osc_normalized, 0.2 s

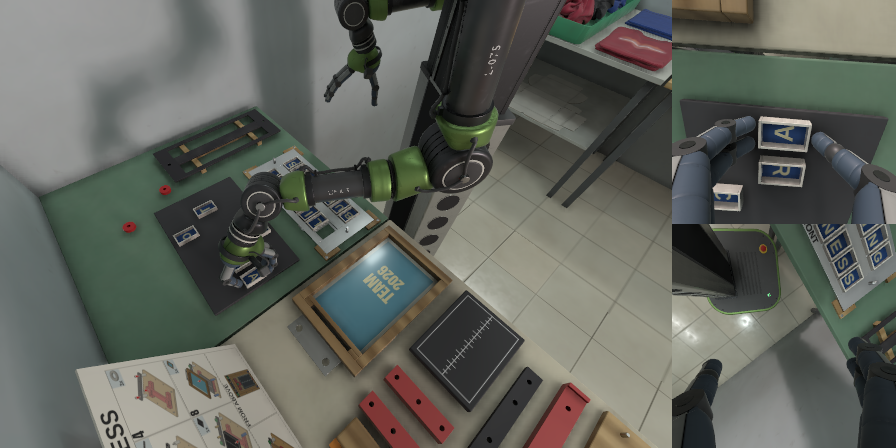R 80 -221 1013, 22 0 -98, 98 0 22, 126, tips 0 -75 146, 12 74 147, -12 74 147. L 407 237 876, 0 0 -100, 88 48 0, 58, tips 0 38 145, 12 -37 146, -12 -38 146. Base. Camera 300 590 1534, -14 -57 -81, -98 18 4

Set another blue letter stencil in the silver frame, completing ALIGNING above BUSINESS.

[0.000, 0.000, 0.000, 0.000, 0.000, 0.000, -1.00, 0.000, 0.000, 0.000, 0.000, 0.000, 0.000, 0.000, 0.000, 0.000, 0.000, 0.000, 0.000, 0.000, 0.000, 0.000, 0.23, 0.000, -0.033, 0.000, 0.000, 0.029, 0.000, 0.000, 0.031, 0.000, 0.000, 0.000, 0.000]
